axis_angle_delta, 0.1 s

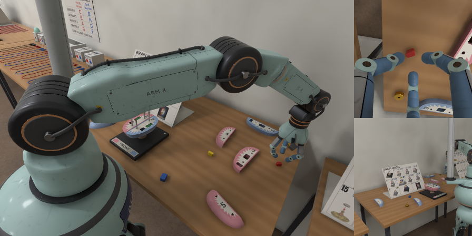R 668 126 64, 0 0 -100, -39 92 0, 32, tips 0 -24 147, 21 12 147, -20 12 146. Base. Camera 167 -334 598, 14 80 -58, 99 -14 4

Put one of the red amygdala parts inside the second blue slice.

position: -0.1 0.0 0.0; gripper: 3.2; index: 0.0 0.0 0.0; middle: 0.0 0.0 0.0
base: 0.0 0.0 0.0
